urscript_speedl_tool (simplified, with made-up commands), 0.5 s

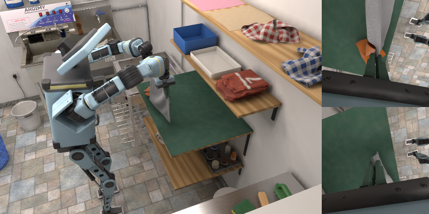R -11 967 1274, 12 98 -18, -95 6 -30, 4. L -115 976 1527, 11 99 1, -95 11 -29, 4. Base. Camera 2092, -3 64 77, 100 5 0

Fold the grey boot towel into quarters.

right: speedl(in_tool([0.116, -0.051, 0.021, 0.05, 0.05, 0.02]), a=5)
right: rq_move(242)
left: speedl(in_tool([0.109, -0.049, 0.004, 0.00, 0.09, -0.01]), a=5)
left: rq_move(255)
set_base([0.000, 0.000, 0.000])
